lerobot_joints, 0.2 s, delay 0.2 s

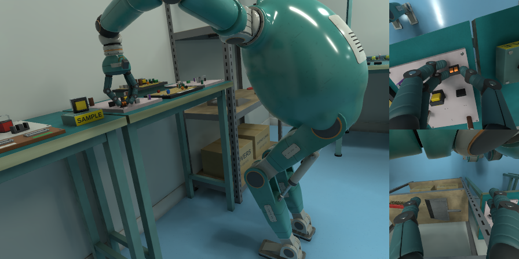R joints 53 110 40 135 -30 113 166, 220 -283 1035, 1 -1 -100, 0 100 -1, 126, tips 0 -75 146, 12 74 147, -12 74 147. L joints 115 124 -93 110 -77 79 84, 377 530 835, 0 1 -100, 27 96 1, 19, tips 0 18 146, 12 -22 147, -12 -14 148. Torso joints 331. Base. Camera -321 1001 949, 62 -73 -29, -78 -61 -12
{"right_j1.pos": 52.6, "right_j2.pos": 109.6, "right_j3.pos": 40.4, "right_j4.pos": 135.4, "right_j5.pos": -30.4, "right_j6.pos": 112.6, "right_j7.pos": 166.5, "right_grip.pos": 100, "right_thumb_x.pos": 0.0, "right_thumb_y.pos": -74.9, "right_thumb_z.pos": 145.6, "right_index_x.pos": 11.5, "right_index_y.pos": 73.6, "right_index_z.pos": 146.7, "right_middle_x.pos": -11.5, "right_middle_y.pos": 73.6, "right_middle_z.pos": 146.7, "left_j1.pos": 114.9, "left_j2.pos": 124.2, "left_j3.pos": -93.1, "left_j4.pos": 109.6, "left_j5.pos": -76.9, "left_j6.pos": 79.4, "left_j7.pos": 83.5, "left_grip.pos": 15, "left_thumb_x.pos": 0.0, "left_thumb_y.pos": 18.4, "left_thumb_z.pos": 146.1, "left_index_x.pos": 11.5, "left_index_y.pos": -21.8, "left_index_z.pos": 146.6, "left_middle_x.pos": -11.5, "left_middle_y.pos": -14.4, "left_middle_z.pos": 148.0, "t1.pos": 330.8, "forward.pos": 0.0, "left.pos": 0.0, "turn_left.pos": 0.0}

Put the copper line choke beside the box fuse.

{"right_j1.pos": 52.6, "right_j2.pos": 109.6, "right_j3.pos": 40.4, "right_j4.pos": 135.4, "right_j5.pos": -30.4, "right_j6.pos": 112.6, "right_j7.pos": 166.5, "right_grip.pos": 100, "right_thumb_x.pos": 0.0, "right_thumb_y.pos": -74.9, "right_thumb_z.pos": 145.6, "right_index_x.pos": 11.5, "right_index_y.pos": 73.6, "right_index_z.pos": 146.8, "right_middle_x.pos": -11.5, "right_middle_y.pos": 73.6, "right_middle_z.pos": 146.8, "left_j1.pos": 115.1, "left_j2.pos": 124.4, "left_j3.pos": -92.0, "left_j4.pos": 109.5, "left_j5.pos": -76.5, "left_j6.pos": 80.7, "left_j7.pos": 83.5, "left_grip.pos": 4, "left_thumb_x.pos": 0.0, "left_thumb_y.pos": 10.8, "left_thumb_z.pos": 143.3, "left_index_x.pos": 11.5, "left_index_y.pos": -22.3, "left_index_z.pos": 146.5, "left_middle_x.pos": -11.5, "left_middle_y.pos": -4.4, "left_middle_z.pos": 144.5, "t1.pos": 330.8, "forward.pos": 0.1, "left.pos": -0.1, "turn_left.pos": 0.0}
